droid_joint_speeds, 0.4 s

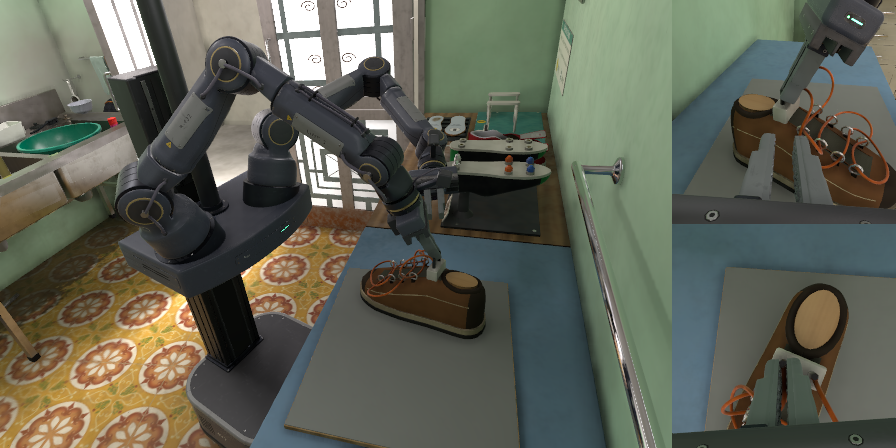R joints -50 62 -43 78 36 35 151, 600 55 167, 38 21 -90, 49 -87 0, 5. L joints 60 59 58 99 15 31 69, 551 168 184, 44 -84 -31, -89 -44 -8, 14. Torso joints 512. Base. Camera 877 -568 672, -54 65 -53, 80 58 -11

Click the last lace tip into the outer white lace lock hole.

[-0.03, -0.05, -0.03, 0.01, -0.02, 0.04, 0.02, 1.00, 0.01, 0.00, 0.00, 0.01, 0.00, 0.00, 0.00, 0.87, 0.000, 0.000, 0.000, 0.000]
